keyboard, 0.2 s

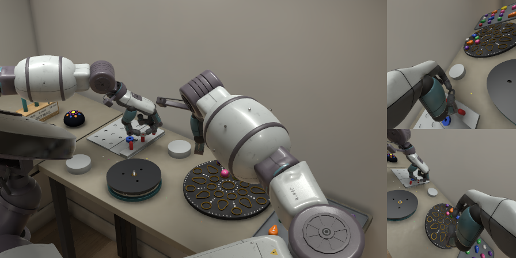R 42 727 1048, 0 100 -1, 26 1 97, 13, tips 24 35 133, 26 82 135, 9 54 93. L -154 895 1355, 0 100 1, -96 1 -28, 6, tips 25 -39 133, 27 -76 135, 9 -55 81. Camera 962, 1 54 84, 100 -2 0

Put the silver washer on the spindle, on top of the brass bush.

L> f1 s29 e8 x6
